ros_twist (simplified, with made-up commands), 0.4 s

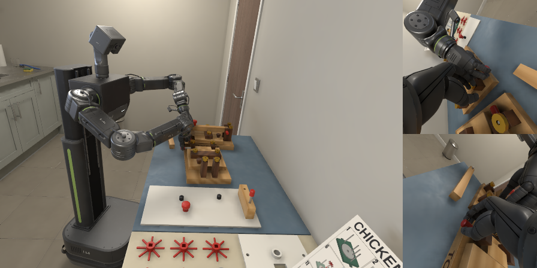R 493 5 904, 11 4 -99, -29 96 1, 12, tips 13 24 104, 19 49 105, 6 49 105, -9 36 47, -18 35 43. L 500 68 964, 33 10 -94, -32 95 -1, 16, tips 13 -24 104, 20 -51 104, 5 -53 105, -8 -34 55, -18 -33 50. Base. Camera 754 -1038 1469, -15 90 -41, 98 20 10

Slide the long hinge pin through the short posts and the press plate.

right_twist: {linear: {x: 0.017, y: 0.005, z: 0.002}, angular: {x: 0.00, y: 0.00, z: 0.00}}
right_gripper: {position: 0.001}
right_thumb: {thumb_x: 0.000, thumb_y: 0.000, thumb_z: 0.000}
right_index: {index_x: 0.000, index_y: 0.000, index_z: 0.000}
right_middle: {middle_x: 0.000, middle_y: 0.000, middle_z: 0.000}
right_ring: {ring_x: 0.000, ring_y: 0.000, ring_z: 0.000}
right_little: {little_x: 0.000, little_y: 0.000, little_z: 0.000}
left_twist: {linear: {x: 0.000, y: 0.000, z: 0.000}, angular: {x: 0.00, y: 0.00, z: 0.00}}
left_gripper: {position: 0.021}
left_thumb: {thumb_x: 0.000, thumb_y: 0.000, thumb_z: 0.000}
left_index: {index_x: 0.000, index_y: -0.006, index_z: 0.001}
left_middle: {middle_x: 0.000, middle_y: -0.004, middle_z: -0.001}
left_ring: {ring_x: 0.000, ring_y: 0.000, ring_z: 0.000}
left_little: {little_x: 0.000, little_y: 0.000, little_z: 0.000}
cmd_vel: {linear: {x: 0.000, y: 0.000}, angular: {z: 0.000}}
